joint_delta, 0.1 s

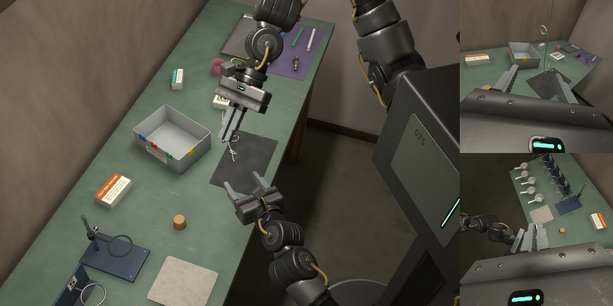R joints -16 134 13 138 -12 -2 -57, 467 -251 401, 53 47 -70, 67 -75 0, 5. L joints 35 -2 -61 94 -28 -21 -144, 424 -263 195, 16 -97 -20, -99 -16 -3, 71. Torso joints 828. Camera 649 418 1169, -18 -62 -77, -96 28 0

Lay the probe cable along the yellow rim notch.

R482513609470449527570499 L478447479414558527444498
